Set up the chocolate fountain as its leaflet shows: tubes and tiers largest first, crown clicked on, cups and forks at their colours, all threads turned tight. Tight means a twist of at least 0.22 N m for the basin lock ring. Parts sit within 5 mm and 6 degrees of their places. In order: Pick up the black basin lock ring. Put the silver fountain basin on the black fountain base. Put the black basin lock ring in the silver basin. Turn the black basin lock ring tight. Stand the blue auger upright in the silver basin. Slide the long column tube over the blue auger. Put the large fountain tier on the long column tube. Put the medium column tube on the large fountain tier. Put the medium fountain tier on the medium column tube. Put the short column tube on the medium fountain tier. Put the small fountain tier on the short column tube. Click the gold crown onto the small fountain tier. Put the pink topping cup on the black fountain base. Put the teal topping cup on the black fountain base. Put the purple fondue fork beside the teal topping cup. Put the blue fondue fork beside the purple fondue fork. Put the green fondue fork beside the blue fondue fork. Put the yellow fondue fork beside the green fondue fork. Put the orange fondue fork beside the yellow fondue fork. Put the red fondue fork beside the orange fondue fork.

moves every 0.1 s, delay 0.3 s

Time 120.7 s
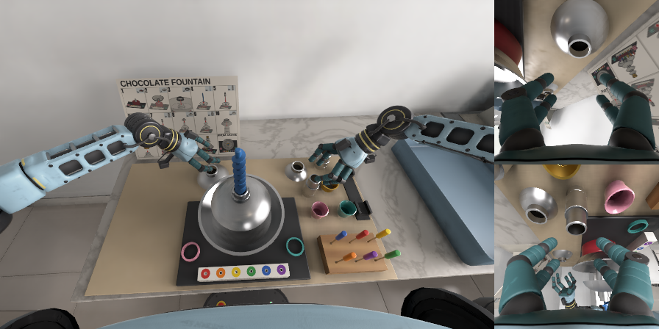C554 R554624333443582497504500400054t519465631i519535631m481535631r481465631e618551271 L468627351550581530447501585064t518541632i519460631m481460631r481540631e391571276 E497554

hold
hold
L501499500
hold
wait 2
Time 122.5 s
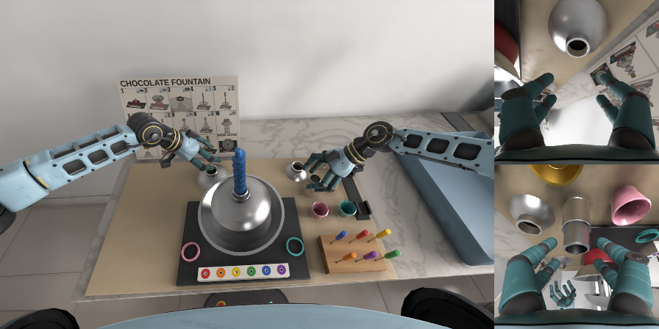C554 R551635333442582498503500400054t519465631i519535631m481535631r481465631e616554274 L468627351549582530447501585064t518541632i519460631m481460631r481540631e391571277 E497554

Rt500512500i500488500m500488500r500512500
Rt500512500i500488500m500488500r500512500
Rt500512500i500488500m500488500r500512500
Rt500503499i500497499m500497499r500504499
Rt500506497i500490497m500492497r500508497
Rt500511496i500482494m500487495r500513495
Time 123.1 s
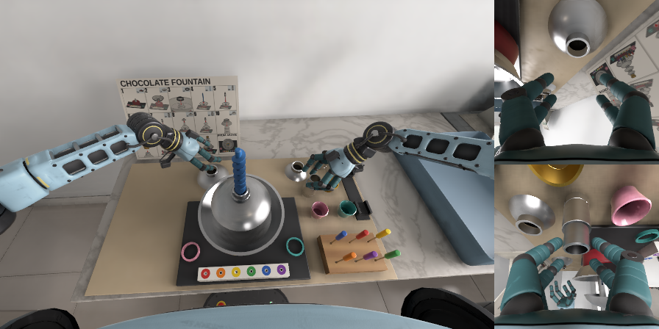C554 R551635333443582498503500400033t519476632i519525631m481525631r481475631e616554274 L468627351549582530447501585064t518541632i519460631m481460631r481540631e391571277 E497554

Rt500512496i500480493m500485494r500515494
R499498499t500514496i500479493m500487495r500513495
R499490499i500479493m500492498
R499480499m500497499r500503499
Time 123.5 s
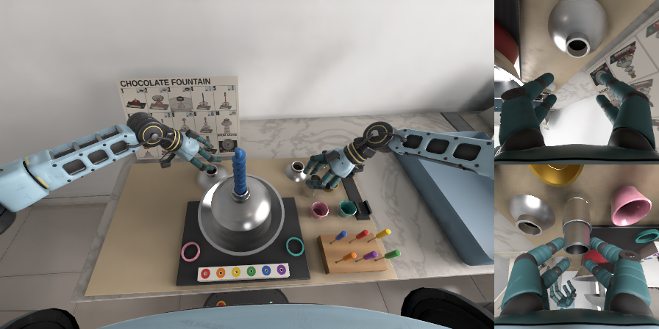C554 R551635333442582498503500400031t519477631i519524631m481514628r481486628e616554274 L468627351549582530447501585064t518541632i519460631m481460631r481540631e391571277 E497554

R497472497500499500500m500498500r500502500
R494466496500497500500
R487460492500494500500
R480453490500492500500e499483500
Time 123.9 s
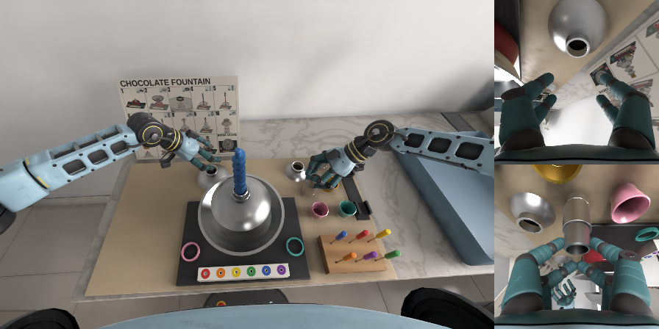C554 R551631333442582498503500400030t519478631i519524631m481507626r481493625e617553273 L468627351549582530447501585064t518541632i519460631m481460631r481540631e391571277 E497554

R474446487500490500500 Le501498502
R471440484500489500500
R469437483499488500500
R469436483499488500500
